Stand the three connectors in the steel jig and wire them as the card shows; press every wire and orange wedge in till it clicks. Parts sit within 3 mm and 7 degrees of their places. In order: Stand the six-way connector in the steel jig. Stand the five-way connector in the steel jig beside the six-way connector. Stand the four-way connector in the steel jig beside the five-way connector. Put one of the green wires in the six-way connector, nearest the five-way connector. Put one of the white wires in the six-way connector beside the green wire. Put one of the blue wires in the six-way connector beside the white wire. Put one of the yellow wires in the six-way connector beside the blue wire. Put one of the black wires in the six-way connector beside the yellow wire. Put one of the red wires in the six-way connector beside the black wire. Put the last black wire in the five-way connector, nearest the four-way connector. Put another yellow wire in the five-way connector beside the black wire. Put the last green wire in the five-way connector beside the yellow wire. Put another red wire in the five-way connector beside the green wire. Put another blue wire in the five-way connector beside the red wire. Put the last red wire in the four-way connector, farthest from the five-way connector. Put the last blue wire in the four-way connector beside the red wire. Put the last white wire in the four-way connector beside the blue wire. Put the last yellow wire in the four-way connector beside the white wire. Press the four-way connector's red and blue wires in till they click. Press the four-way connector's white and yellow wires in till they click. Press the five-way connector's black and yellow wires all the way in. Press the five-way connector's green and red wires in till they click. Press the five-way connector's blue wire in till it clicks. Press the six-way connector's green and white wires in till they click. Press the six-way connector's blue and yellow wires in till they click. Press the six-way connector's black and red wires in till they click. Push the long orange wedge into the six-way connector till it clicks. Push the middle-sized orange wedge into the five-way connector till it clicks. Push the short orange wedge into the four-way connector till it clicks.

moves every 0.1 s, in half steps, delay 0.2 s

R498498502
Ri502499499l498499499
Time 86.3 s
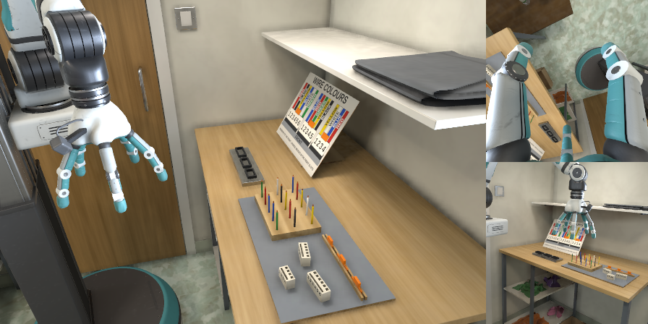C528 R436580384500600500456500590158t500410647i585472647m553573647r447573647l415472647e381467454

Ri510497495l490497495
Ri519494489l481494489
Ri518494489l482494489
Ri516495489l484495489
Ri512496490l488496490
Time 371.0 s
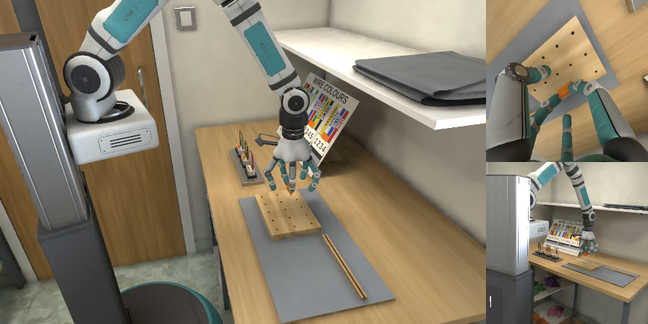C528 R529631459500600500598500520094t500446647i516494646m533545647r468545646l482495647e469485459

R443476591
R445476591
R447478592
R447478592
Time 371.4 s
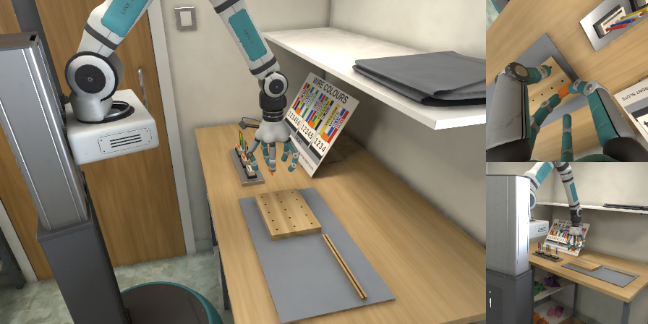C528 R517626479500600499598500520094t500446647i516494646m533545647r468545646l482496647e461478469

R447480588
R452490580
R459510565
R475542540
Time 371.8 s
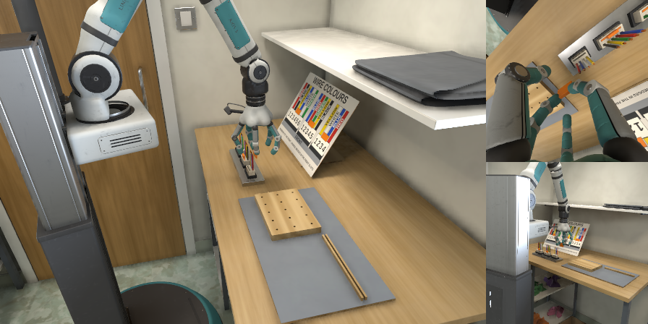C528 R505621499500600499598500520094t500446647i516494646m533545647r468545646l482496647e453474477

R489566515
R498560500
R500538496
R500516496
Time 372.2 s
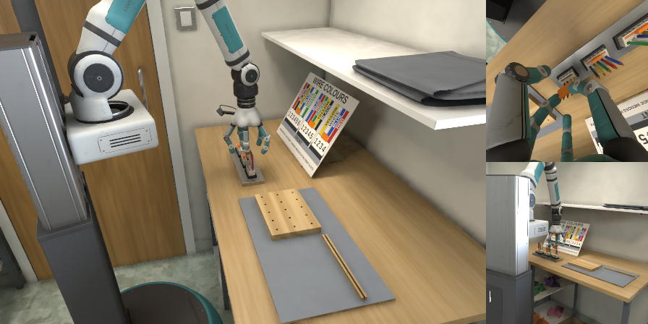C528 R499629509500600499598500520094t500446647i516494646m533545647r468545646l482496647e455478485

hold
hold
hold
hold
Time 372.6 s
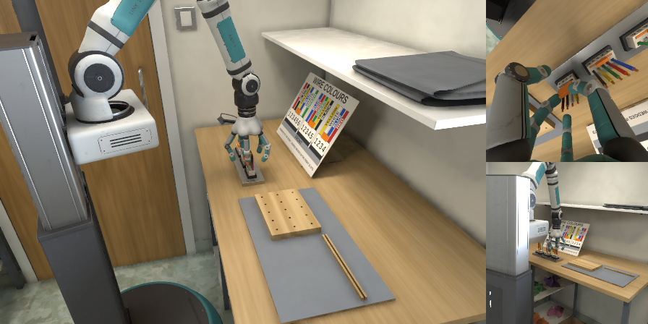C528 R500635509500600500598500520094t500446647i516494646m533545647r468545646l482496647e459481486

hold
hold
R500498496
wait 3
R500506496500504496500
R502514496499508492500
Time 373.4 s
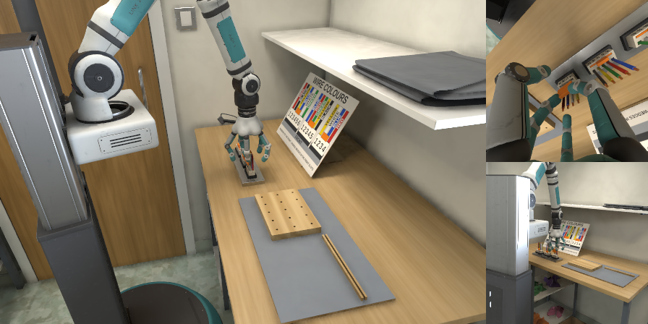C528 R500635508500600500598500520094t500446647i516494646m533545647r468545646l482496647e459481486

R502516498501510490500
R500514498501508490500
R498512498502506494500
R500508498
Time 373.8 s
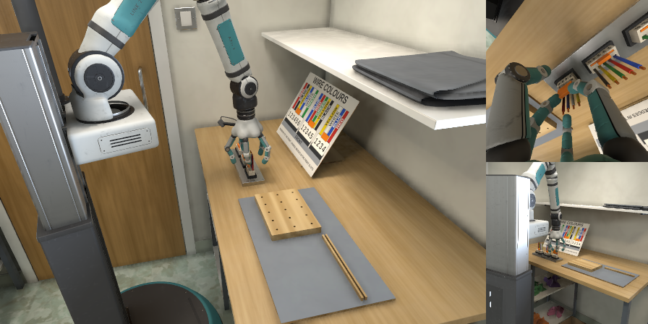C528 R500637508504600500599496515094t500446647i516494646m533545647r468545646l482496647e460482487

R500506498
R500508498
R500508498
R500506498
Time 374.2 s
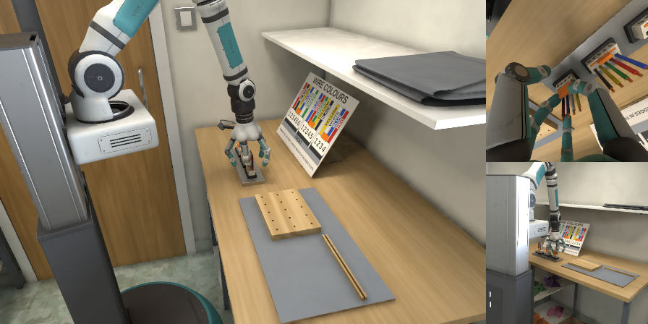C528 R500639508507600500599493513094t500446647i516494646m533545647r468545646l482496647e461483488

R498504496
hold
hold
R500498498
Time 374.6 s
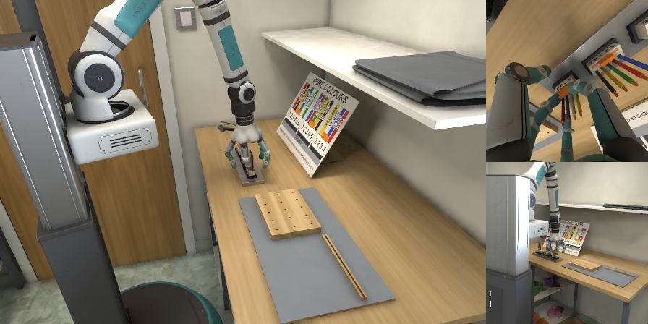C528 R500641508507600500599493513094t500446647i516494646m533545647r468545646l482496647e462485489

hold
R500504498
R500510498
R500516498
R498516498
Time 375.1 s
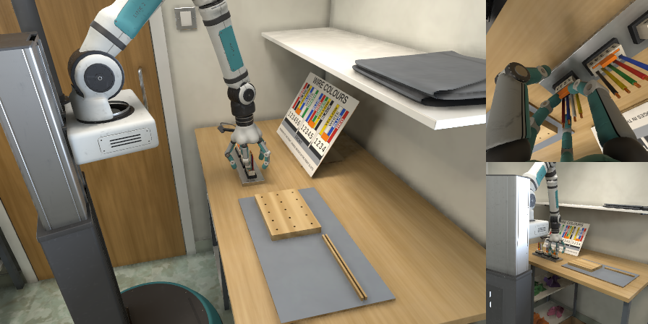C528 R500642508507600500599493513094t500446647i516494646m533545647r468545646l482496647e462485489

R498520498i496500498l505500498
R500526498
R500530498l505500499
R500534498
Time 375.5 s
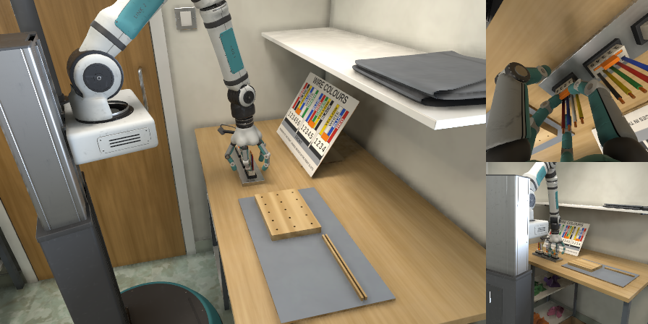C528 R500643508507600500599493513094t500446647i516495645m533545647r468545646l482496646e463486490

hold
R502530498
R502518498
R502504498
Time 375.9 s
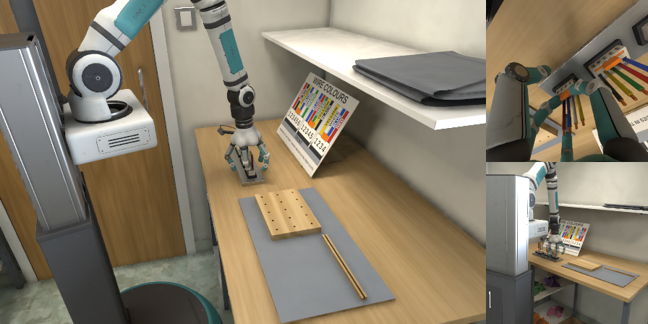C528 R500644508507600500599493513094t500446647i517496644m533545647r468545646l482498645e464487490

R502498498
R500492498
Ri494500498l505501499
Ri495501498l505501498
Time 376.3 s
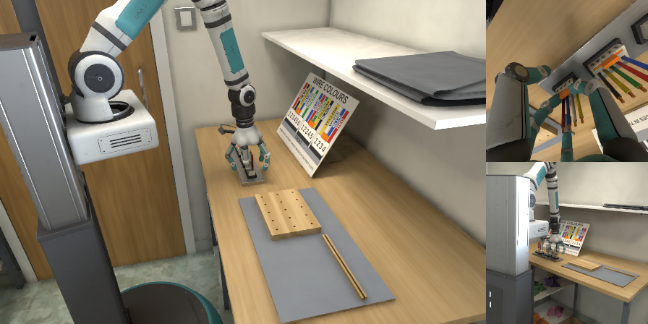C528 R501643508507600500599493513094t500446647i517494646m533545647r468545646l483496647e463486490

hold
Ri496500499
hold
hold
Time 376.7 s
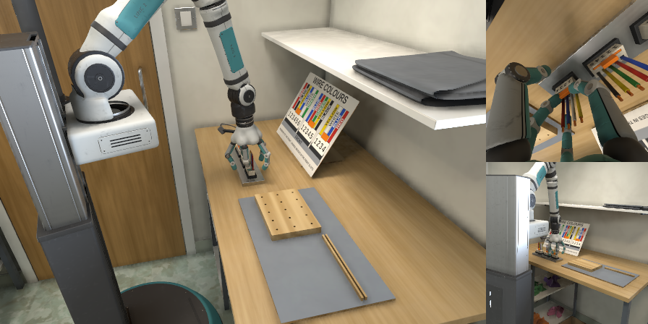C528 R500643508507600500599493513094t500446647i517494646m533545647r468545646l482496647e463486489

hold
R500494498
R500492498
hold
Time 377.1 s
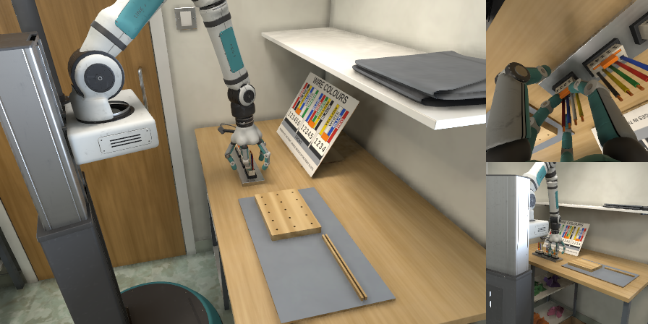C528 R500643508507600500599493513094t500446647i517494647m533545647r468545646l483496647e463486489

hold
hold
R498502498
R498506498i496500499
R500506498
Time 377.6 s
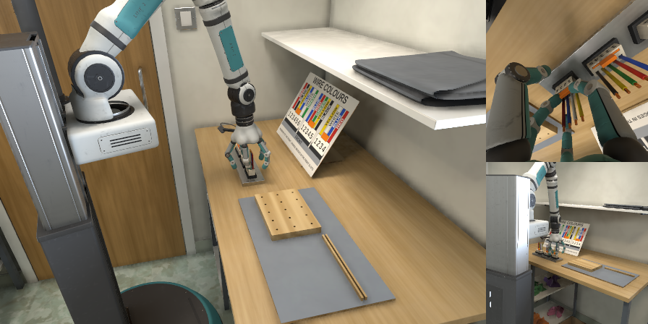C528 R500642508507600500599493513094t500446647i517494647m533545647r468545646l483496647e462485489

Rl504500499
Ri497499500
hold
hold
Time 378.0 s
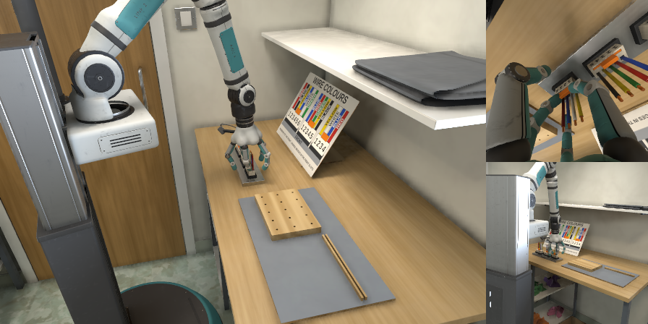C528 R500643508507600500599493513094t500446647i517494647m533545647r468545646l482496647e463486489

Ri509497500l491497500
hold
hold
Ri510497500l493498500
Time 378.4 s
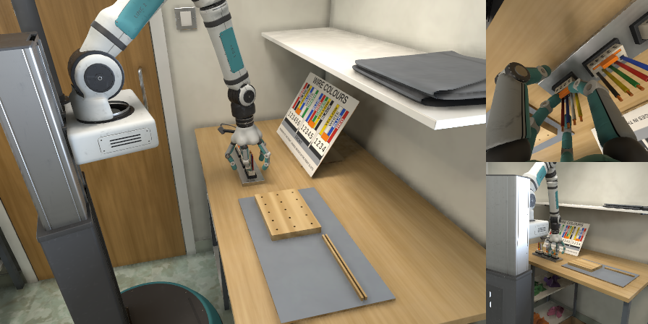C528 R500643508507600500599493513094t500446647i519493647m533545647r468545646l480495648e463486489

Ri506499500l498499500
Ri502500499l500499499
Rl501499499
hold
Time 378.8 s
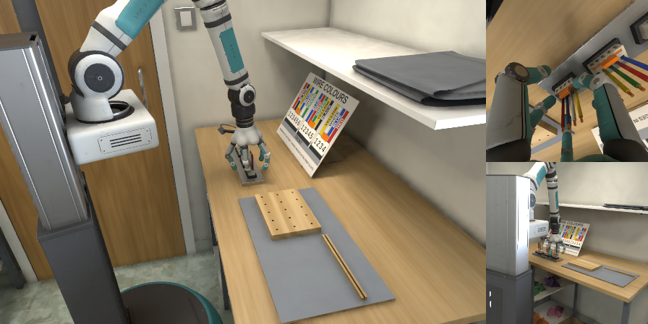C528 R500643508507600500599493513094t500446647i529490647m533545647r468545646l472493648e463486489

hold
R496484496
R494470496
R494466496
R498462498
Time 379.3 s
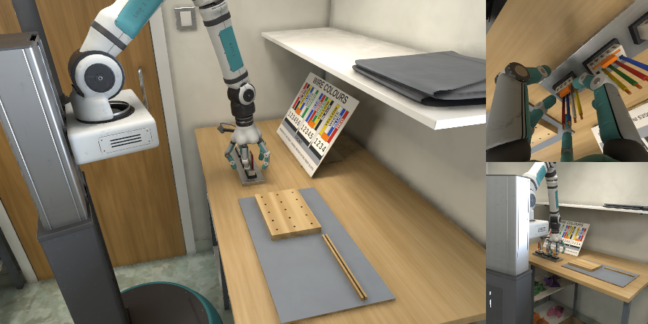C528 R500641508507600500599493513094t500446647i528491647m533545647r468545646l473492647e462485489

R500442498498498502500
R500418496498496504500
R497404488500496504500
R496404474500496504500
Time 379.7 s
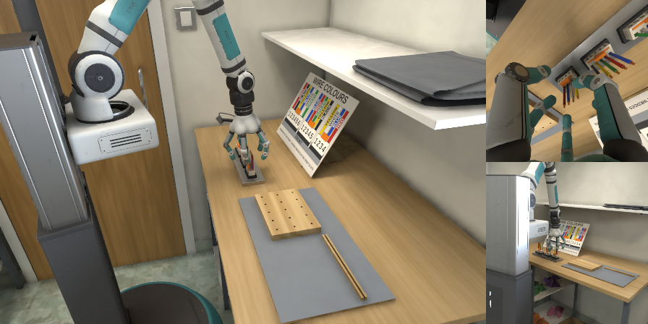C528 R500630508506600500599494514094t500446647i528491647m533545647r468545646l473492647e456479486

R494422444500496504500
R490446419500496504500
R486468401498496504500
R486480395498496504500
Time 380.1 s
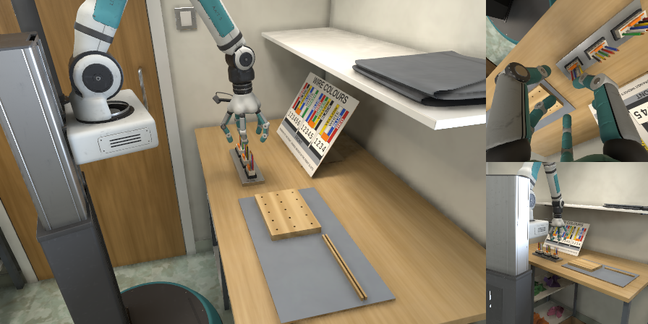C528 R499612500504600501598496517094t500446647i528491647m533545647r468545646l473492647e443468476

R486486397498496504500
R486486401498496504500
R488490419
R491492442
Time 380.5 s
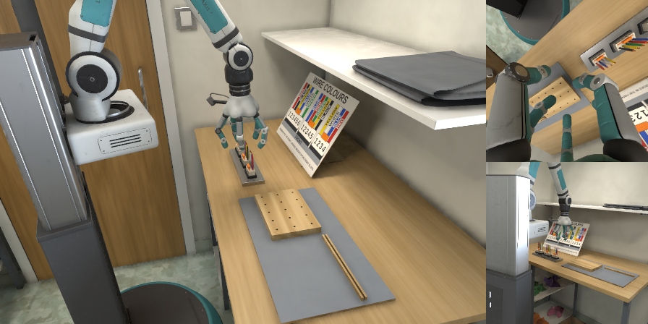C528 R495608478501600500598499520094t500446647i528491647m533545647r468545646l473492647e436464466

R494496470
R499498488
hold
hold
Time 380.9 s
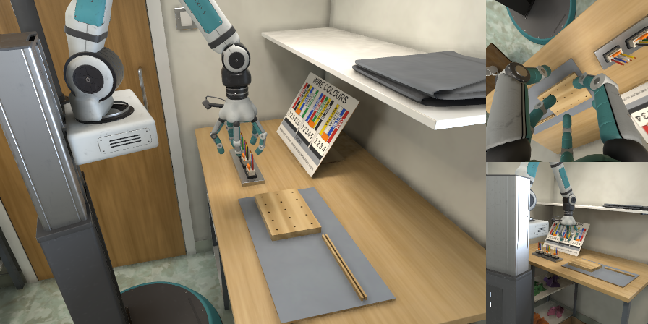C528 R494606468500600500598500521094t500446647i528491647m533545647r468545646l473492647e432463461

hold
Rl499499500
Rt500495501i508498503m503504501r497504502l491497503
Rt500483503i527491506m509513503r490513503l474491506
Rt500472502i544486504m515520502r486518502l459486505
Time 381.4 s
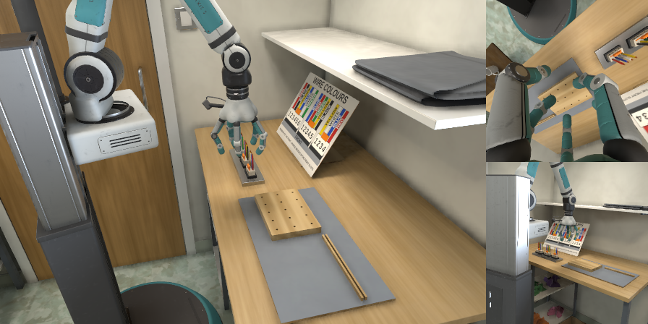C528 R494607468500600500598500521094t500446647i528491647m533545647r468545646l473491647e433463461

Rt500470498i542486499m515520499r483523498l453485498
Rt500480497i536488494m510514498l465489495
Rm507510497l478493493
Rt500496499r497504499l489496496
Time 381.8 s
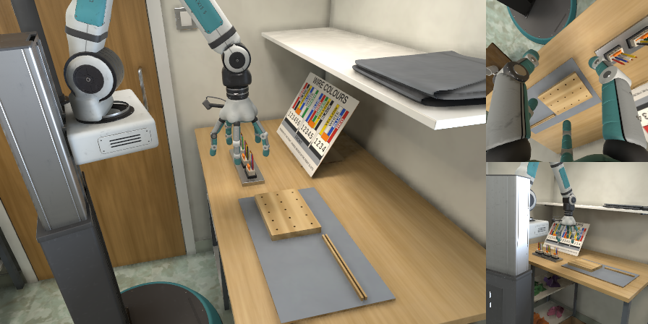C528 R494607468500600500598500521147t500417648i569477651m547565649r452566648l430477652e433463461

Rt500499500l495498498
Rt500498499
Rt500499500
hold
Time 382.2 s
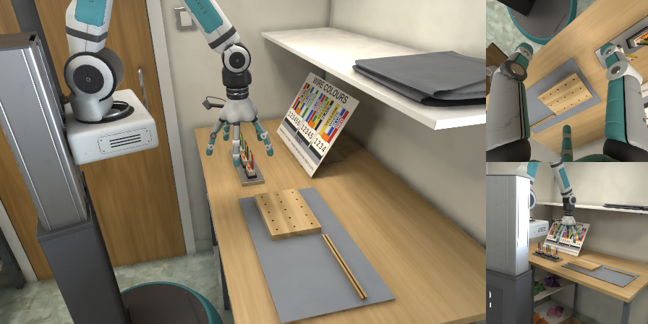C528 R494607468500600500598500521158t500410647i585472647m552572647r447573646l415472647e433463461

hold
Rt500501500
hold
hold
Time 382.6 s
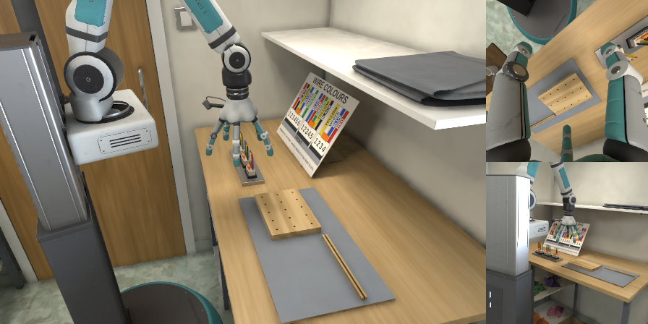C528 R494607468500600500598500521158t500409647i585472647m552572646r447573646l415472646e433463461

hold
hold
hold
hold
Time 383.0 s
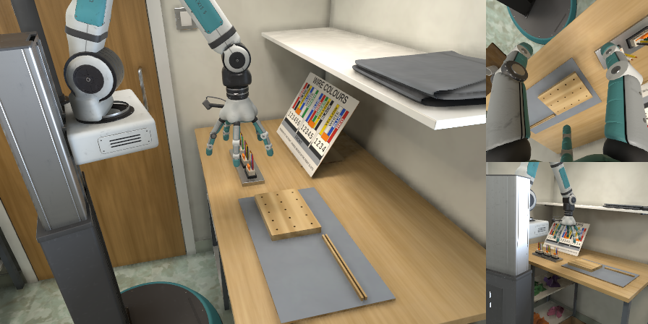C528 R494607468500600500598500521158t500410647i585472647m552572646r447573646l415472646e433463461

done
